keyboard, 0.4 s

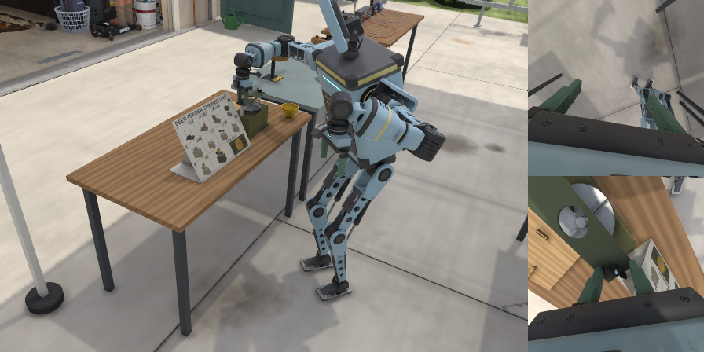R -63 928 2079, 0 100 0, 57 0 -82, 44. L 263 753 1220, 0 100 0, -34 0 94, 110. Base. Camera 1134, 3 55 83, 100 -5 0

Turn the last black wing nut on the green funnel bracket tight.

R> q4 x40
